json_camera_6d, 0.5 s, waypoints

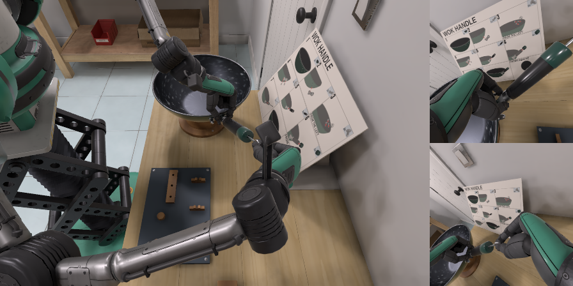R 91 3 510, -32 -33 89, 95 -11 30, 0, tips 13 42 124, 17 48 125, 6 44 64, -10 41 57, -21 40 52. L 24 -65 681, 10 76 64, -92 32 -23, 0, tips 16 -36 123, 17 -55 125, 7 -45 63, -11 -43 56, -22 -42 51. Base. Camera 646, -1 -62 -78
{"right": {"position": [0.091, 0.003, 0.510], "rotation": [-0.002, -0.939, -0.345, 0.946, -0.113, 0.304], "gripper": 0.000, "thumb": [0.013, 0.042, 0.124], "index": [0.017, 0.048, 0.125], "middle": [0.006, 0.044, 0.064], "ring": [-0.010, 0.041, 0.057], "little": [-0.021, 0.040, 0.052]}, "left": {"position": [0.024, -0.065, 0.681], "rotation": [0.382, 0.569, -0.729, -0.919, 0.318, -0.233], "gripper": 0.000, "thumb": [0.016, -0.036, 0.123], "index": [0.017, -0.055, 0.125], "middle": [0.007, -0.045, 0.063], "ring": [-0.011, -0.043, 0.056], "little": [-0.022, -0.042, 0.051]}, "base": [0.000, 0.000, 0.000]}

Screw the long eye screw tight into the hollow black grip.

{"right": {"position": [0.086, -0.002, 0.523], "rotation": [-0.002, -0.939, -0.345, 0.946, -0.114, 0.303], "gripper": 0.001, "thumb": [0.018, 0.059, 0.117], "index": [0.020, 0.032, 0.117], "middle": [0.006, 0.045, 0.063], "ring": [-0.010, 0.043, 0.056], "little": [-0.021, 0.042, 0.051]}, "left": {"position": [0.024, -0.066, 0.681], "rotation": [0.380, 0.569, -0.730, -0.920, 0.311, -0.237], "gripper": 0.000, "thumb": [0.019, -0.071, 0.105], "index": [0.022, -0.024, 0.108], "middle": [0.006, -0.045, 0.063], "ring": [-0.010, -0.043, 0.056], "little": [-0.021, -0.041, 0.051]}, "base": [0.000, 0.000, 0.000]}
